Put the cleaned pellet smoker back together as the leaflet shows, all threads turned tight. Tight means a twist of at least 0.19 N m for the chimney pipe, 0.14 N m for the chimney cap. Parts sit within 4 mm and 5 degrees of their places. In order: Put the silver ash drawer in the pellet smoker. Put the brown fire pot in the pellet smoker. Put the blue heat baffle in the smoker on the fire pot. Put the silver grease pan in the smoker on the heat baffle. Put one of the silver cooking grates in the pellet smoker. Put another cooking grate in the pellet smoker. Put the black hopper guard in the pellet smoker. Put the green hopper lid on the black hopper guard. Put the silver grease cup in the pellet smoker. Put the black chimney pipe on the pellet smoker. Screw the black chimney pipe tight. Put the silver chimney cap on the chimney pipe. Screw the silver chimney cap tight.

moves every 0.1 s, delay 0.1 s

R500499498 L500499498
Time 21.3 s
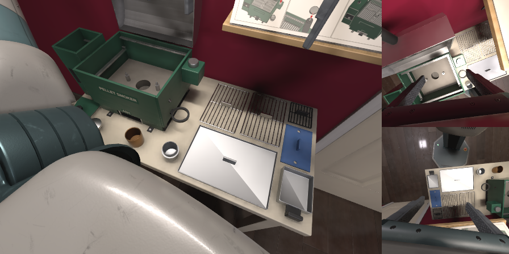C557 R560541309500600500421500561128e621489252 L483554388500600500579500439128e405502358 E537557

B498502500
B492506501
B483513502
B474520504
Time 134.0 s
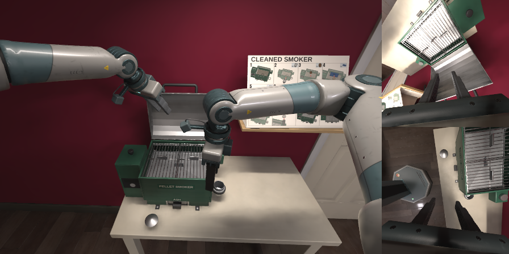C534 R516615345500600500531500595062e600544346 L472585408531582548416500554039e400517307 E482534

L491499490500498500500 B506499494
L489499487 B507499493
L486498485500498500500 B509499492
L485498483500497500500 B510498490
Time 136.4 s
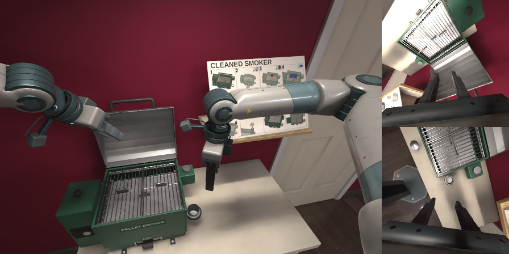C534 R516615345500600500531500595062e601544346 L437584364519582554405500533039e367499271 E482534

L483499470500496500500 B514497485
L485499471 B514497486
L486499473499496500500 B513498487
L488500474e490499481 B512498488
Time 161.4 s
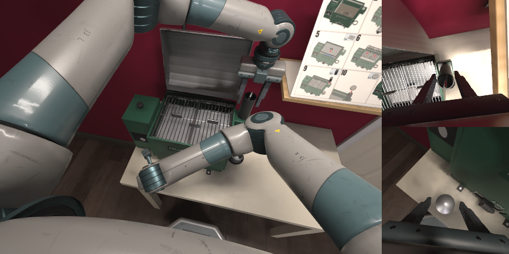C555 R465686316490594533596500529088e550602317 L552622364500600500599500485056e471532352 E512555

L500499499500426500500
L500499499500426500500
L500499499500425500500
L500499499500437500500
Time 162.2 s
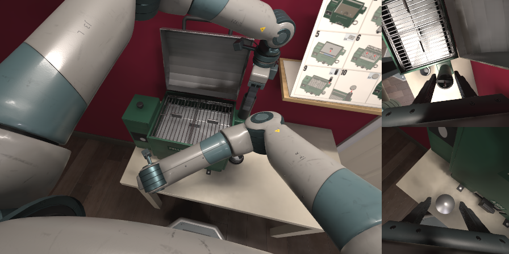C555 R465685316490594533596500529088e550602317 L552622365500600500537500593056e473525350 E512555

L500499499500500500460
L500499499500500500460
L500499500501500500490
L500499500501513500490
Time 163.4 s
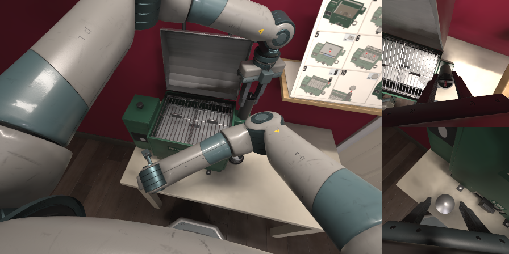C555 R465686316490594533596500529088e550602317 L552622364500600500599500513044e471531351 E512555

L500499499500576500500
L500499499500576500500
L499499499500576500500
L499499500500564500500
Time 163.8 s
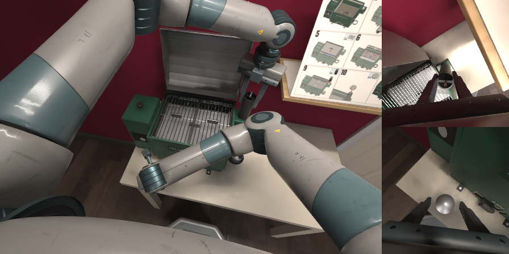C555 R465685316490594533596500529088e550602318 L552622364500600500577500436044e470534352 E512555

L499499500499542500500
hold
hold
L499499500
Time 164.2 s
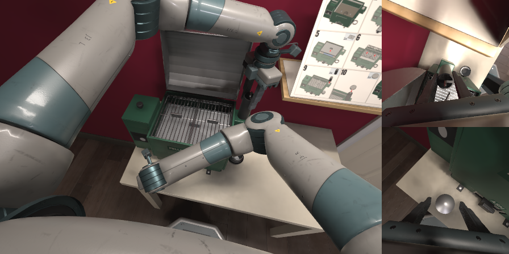C555 R465685316490594533596500529088e550602318 L552622364500600500531500405044e470537353 E512555

hold
L499499500500500500512
hold
hold
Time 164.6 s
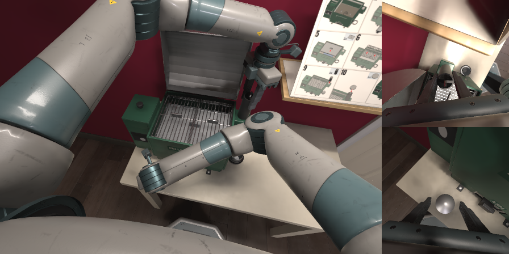C555 R465685316490594533596500530088e550602318 L552622365500600500529500404055e470537353 E512555

hold
L500499498499496500500
L500499498500477500500e503496499
L500499498500454500500
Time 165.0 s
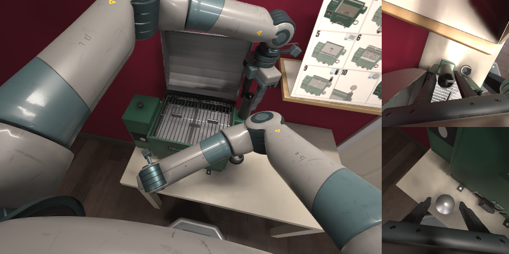C555 R465685316490594533596500529088e550602317 L552622365500600500529500404056e470537353 E512555

L500499498500436500500
L501499498500428500500
L500499499500425500500e504493498
L500499499500424500500
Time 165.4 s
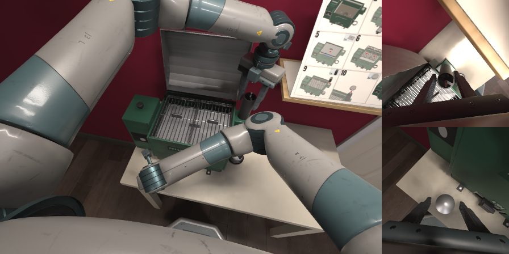C555 R465686316490594533596500530088e550602317 L552623364500600500576500436056e470535352 E512555

L500499499500424500500
L500499499500424500500e505490497
L500499499500424500500
L500499499500424500500
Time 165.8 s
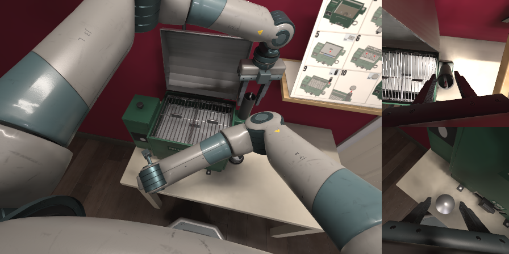C555 R465686316490594533596500529088e550602317 L552623364500600500600500503056e471532351 E512555

L500499498500424500500e506486495
L500499499500427500500
L500498499501447500500
L500499499501469500500
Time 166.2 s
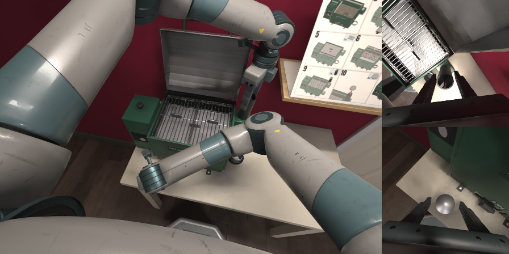C555 R465686316490594533596500530088e550602317 L552623364500600500558500582056e473527350 E512555

L500499499
L500499499500496500460
L500499499500499500460
L500499499500500500460
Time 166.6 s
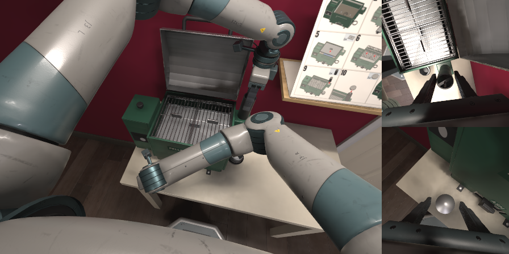C555 R465686316490594533596500529088e550602317 L552622365500600500534500594051e474525349 E512555

L501499500500500499490
L501499500500504499490
L501499500500523499490
L501499500500546499500
L501499500500564499500
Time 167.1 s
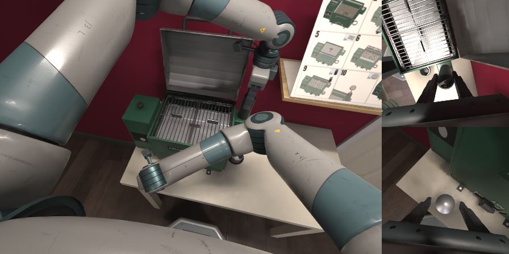C555 R465686316490594533596500529088e550602318 L552623364500600500538500592044e473525350 E512555

L500499500500573500500
L500499499500576500500e496515504
L500499499500577500500
L500499499500577500500
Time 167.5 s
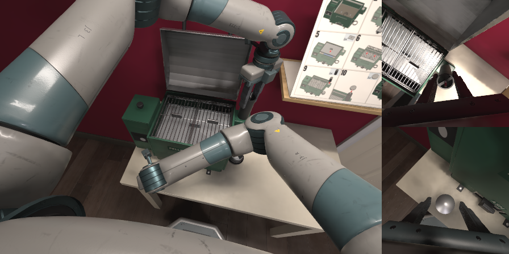C555 R465686316490594533596500529088e550602317 L552623364500600500590500543044e472530351 E512555

L500499499499576500500
L500499499499576500500e498512502
L500499499499576500500
L499499499500576500500
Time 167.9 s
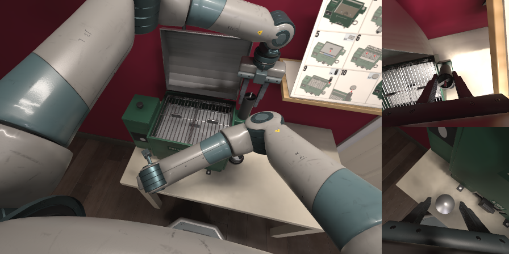C555 R465686316490594533596500529088e550602317 L552623364500600500593500462044e470534352 E512555

L499499499500573500500
L499499499500553500500
L499499500500531501500
hold
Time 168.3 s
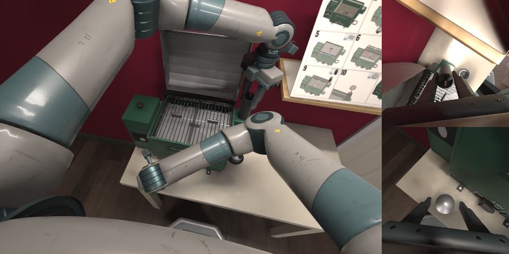C555 R465685316490594533596500530088e550602317 L552623364500600500539500408044e469536353 E512555

hold
hold
hold
hold
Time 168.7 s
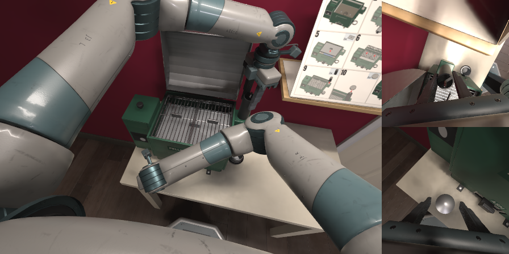C555 R465685316490594533596500530088e550602318 L552623364500600500529500404044e470537353 E512555

L499499500500499501511
hold
L499499499
L500499498500500500500
L500499498500488500500
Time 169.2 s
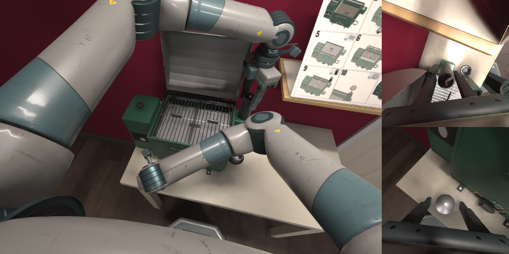C555 R465686316490594533596500529088e550602317 L552623365500600500529500404055e470537352 E512555

L500499498500466500500
L500499499500444500500e503493498
L500499499500431500500
L500499498500426500500
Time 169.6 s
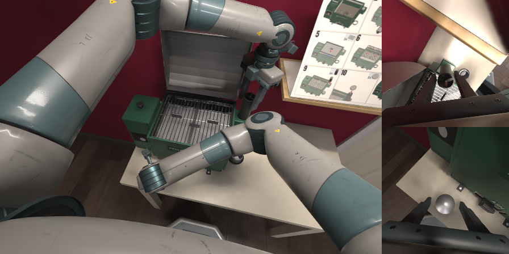C555 R465686316490594533596500529088e550602317 L552623365500600500554500416055e470536352 E512555

L500499498500424500500
L500499498500424500500
L500500499500424500500e504492498
L500499499500424500500
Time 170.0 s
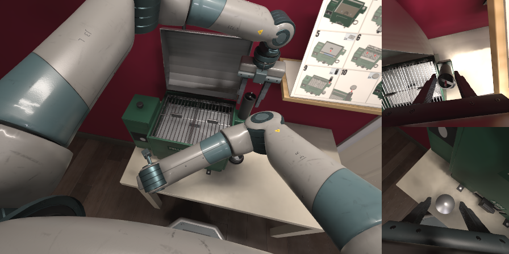C555 R465685316490594533596500529088e550602317 L552622364500600500598500482055e471533352 E512555

L500499499500424500500
L500499499500424500500e505488496
L500499499500424500500
L500499499501436500500
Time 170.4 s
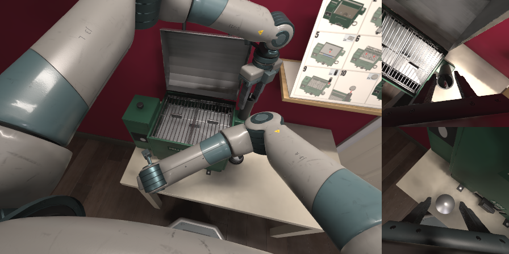C555 R465686316490594533596500530088e550602317 L552623364500600499580500561055e472530351 E512555

L500498499501458500500
hold
L500499499
L500499499500498500460
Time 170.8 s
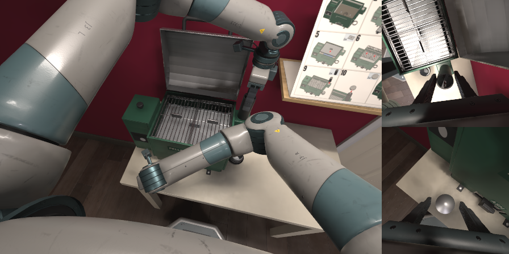C555 R465686316490594533596500529088e550602317 L552623365500600500535500594055e473526350 E512555

L500499499500500500460
L500499499500500500460
L501499500500500500490
L500499500500512500490
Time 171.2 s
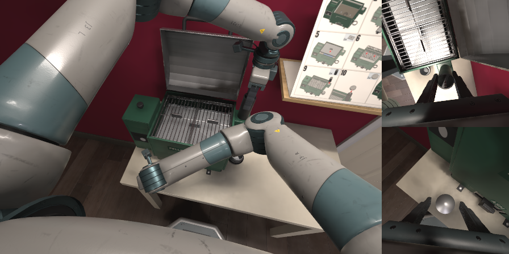C555 R465686316490594533596500529088e550602318 L552623364500600500534500594044e473526350 E512555

L500499500500535500490
L500499500500556500500
L500499500500569500500e496514504
L500499500500574500500
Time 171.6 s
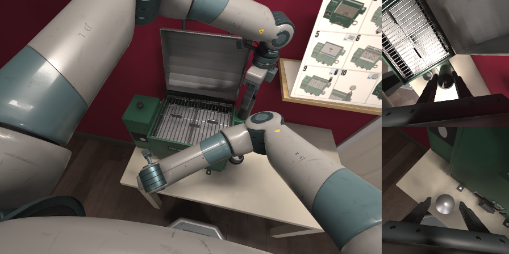C555 R465686316490594533596500529088e550602317 L552623364500600500566500575044e472528350 E512555

L500499499500576500500
L500499499500576500500
L500499499500576500500
L500499499500576500500e499512502
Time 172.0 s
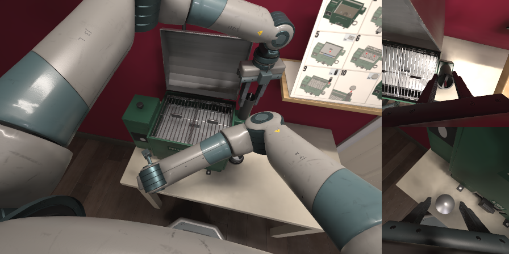C555 R465686316490594533596500529088e550602317 L552623364500600500600500503044e471532352 E512555

L500499499500577500500
L499499499500577500500
L499499499500576500500
L499499499500564500500
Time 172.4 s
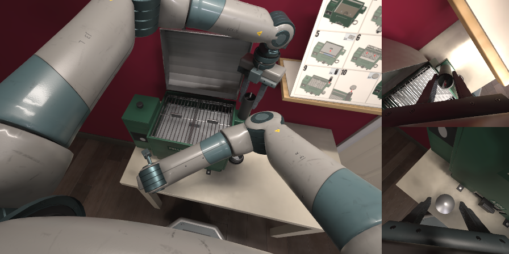C555 R465685316490594533596500529088e550602317 L552623364500600500569500428044e470535352 E512555

L499499500500542500500
hold
L499499500
hold
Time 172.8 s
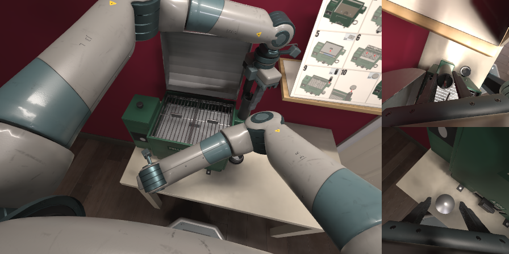C555 R465685316490594533596500529088e550602318 L552623364500600500530500405044e469537353 E512555

hold
L499499500500500500512
hold
hold
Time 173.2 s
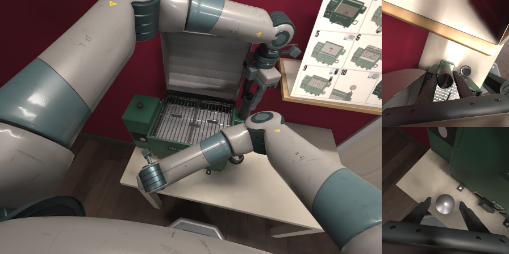C555 R465685316490594533596500530088e550602318 L552623364500600500529500404049e469538353 E512555

hold
L500499498500497500500
L500499498500479500500e503496499
L500499498500457500500
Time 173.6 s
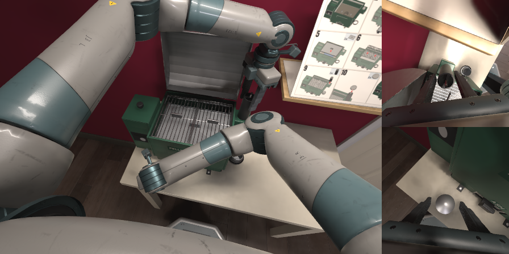C555 R465685316490594533596500529088e550602317 L552623365500600500531500405056e469538353 E512555

L500499499500440500500
L500499498500436500500
L500499499500451500500
hold
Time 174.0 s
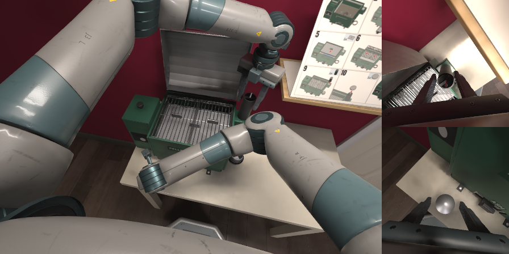C555 R465686316490594533596500529088e550602317 L552623364500600500579500439056e470535352 E512555

hold
L500499499500497500460
L500499498500499500460
L500499498500500500460
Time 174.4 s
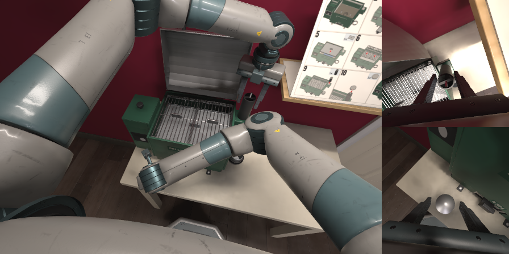C555 R465686316490594533596500529088e550602317 L552623364500600500588500453044e470535352 E512555

L499499499500500500490
L499499499500504500490
L499499499500522500490
L499499499500543500500
L499499499500561500500e501507501
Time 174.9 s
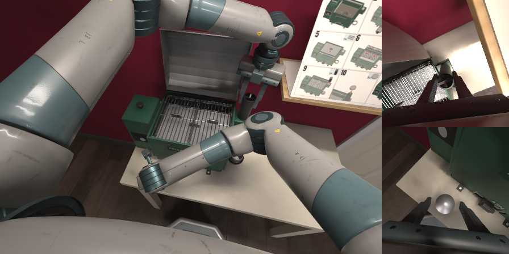C555 R465686316490594533596500529088e550602317 L552623364500600500588500452044e470535352 E512555

L499499499500566500500
L498500499500552500500
hold
L498500499500515500500
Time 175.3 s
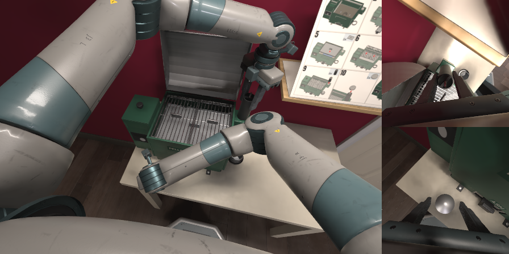C555 R465686316490594533596500530088e550602317 L552623364500600500541500409045e470537353 E512555

hold
hold
hold
L499500500500501500514
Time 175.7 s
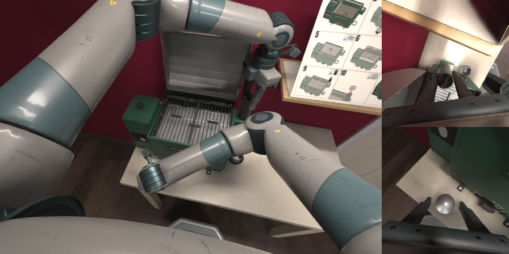C555 R465686316490594533596500530088e550602318 L552623364500600500530500405044e470537353 E512555

hold
hold
hold
hold
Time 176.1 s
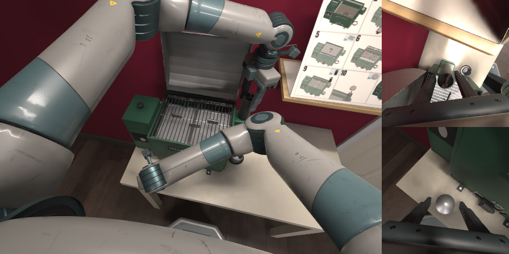C555 R465686316490594533596500529088e550602317 L552623365500600500530500404058e470537353 E512555

hold
hold
R500499499500500500460
R500499499500500500460
R500499499500500500460
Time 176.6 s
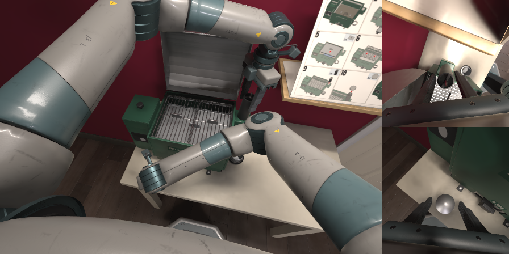C555 R465686316490594533596500529067e550602317 L552623364500600500529500404058e470537353 E512555

R500499499500500500460
R500499499500500500490 L500497499
R500499499500500500490 L500487499
R500499499500500500490 L500475499
L499463498
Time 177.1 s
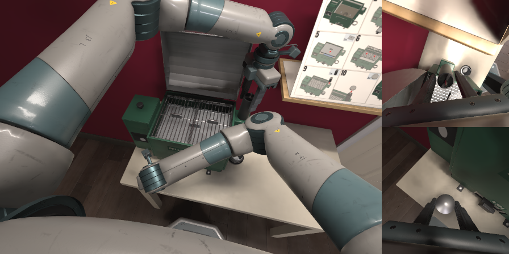C555 R465686316490594532596500529056e550602317 L552623364500600500529500404058e470537353 E512555

R500497499 L495458498
R500487499 L479464497
R502473499e502484509 L459476498
R509458499e509475514 L442489500500497500500
